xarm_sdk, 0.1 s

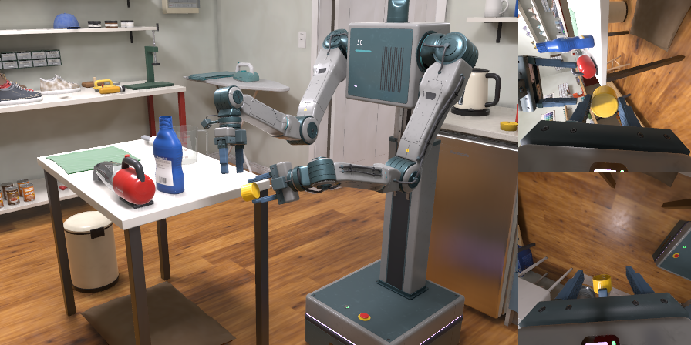R 729 -49 954, 16 27 -95, -88 -39 -26, 78. L 714 38 908, 46 -81 -36, 6 44 -90, 48. Camera 1520 1070 1389, -59 -74 -31, -78 63 -1
right.set_servo_cartesian([728.7, -48.7, 954.1, -165.0, 10.1, -63.4])
right.set_gripper_position(600)
left.set_servo_cartesian([714.3, 38.1, 908.0, -111.9, 14.6, -156.3])
left.set_gripper_position(371)

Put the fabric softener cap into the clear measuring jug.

right.set_servo_cartesian([720.9, -14.5, 955.0, -164.2, 21.4, -60.7])
left.set_servo_cartesian([714.1, 38.1, 908.2, -111.9, 14.6, -156.4])
left.set_gripper_position(295)
